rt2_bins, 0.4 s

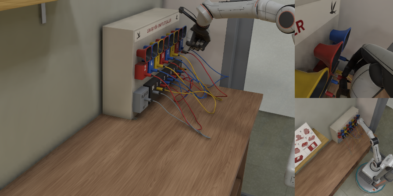R 771 -373 190, 37 9 -92, 8 -99 -7, 0, tips 25 51 154, 26 79 157, 9 64 89, -15 61 79, -31 60 72. Base. Camera 166 1379 684, 39 -84 -37, -90 -43 4

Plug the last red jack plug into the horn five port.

0 132 128 128 128 128 128 255 128 128 128 128 128 128 128 128 128 128 128 128 128 128 128 128 128 128
